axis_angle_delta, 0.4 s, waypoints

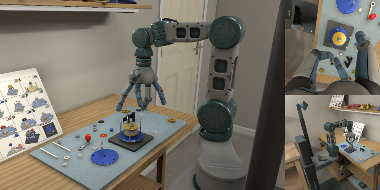R 428 -112 151, 1 0 -100, 87 -50 1, 7, tips 0 -13 156, 98 0 156, 0 13 157, -97 0 156. Base. Camera -105 641 507, 55 -77 -32, -81 -58 2

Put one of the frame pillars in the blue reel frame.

position: -0.4 1.3 -2.0; rotation: 0.11 0.26 0.96 1.9; gripper: 0.0; thumb: 0.0 0.9 -0.5; index: 0.0 0.0 0.0; middle: 0.0 -1.4 -0.8; ring: -0.1 0.0 0.0
base: 0.0 0.0 0.0
